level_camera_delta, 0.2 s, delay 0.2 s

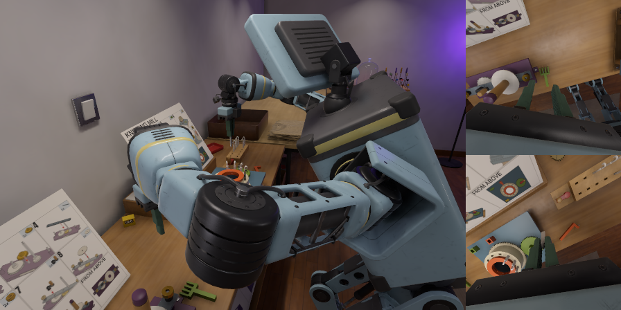R -24 404 1124, -1 100 0, 55 0 84, 8. L -165 410 526, 1 100 0, 73 -1 68, 34. Base. Camera 620, -1 41 91, 100 4 0

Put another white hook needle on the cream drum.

R480468395500516499497 L500500500500500500500 B500500500
